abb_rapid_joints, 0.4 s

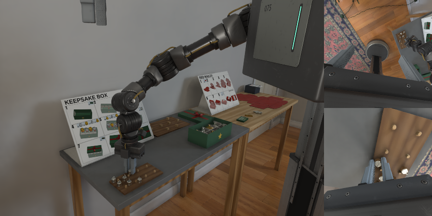R joints 61 19 -97 61 -61 -16 64, 531 -207 22, 0 0 -100, -91 41 0, 17. L joints 129 6 -116 72 -84 43 150, 570 118 573, 1 0 -100, 0 -100 0, 110. Torso joints 878. Base. Camera 484 586 546, -9 -95 -31, -100 9 3
T_ROB_R: MoveAbsJ [60.7,19.1,-97.3,61.4,-61.4,-16.0,64.4], vmax, fine, tool0;
T_ROB_R: g_MoveTo 16.8;
T_ROB_L: MoveAbsJ [129.5,5.9,-115.9,72.4,-83.8,43.1,149.7], vmax, fine, tool0;
T_ROB_L: g_MoveTo 110.0;
Set_torso [878.4];
Set_base [0.0,0.0,0.0];

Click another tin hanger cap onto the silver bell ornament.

T_ROB_R: MoveAbsJ [61.2,19.6,-97.0,63.0,-62.4,-16.4,65.4], vmax, fine, tool0;
T_ROB_R: g_MoveTo 0.2;
Set_base [-0.1,0.2,0.0];
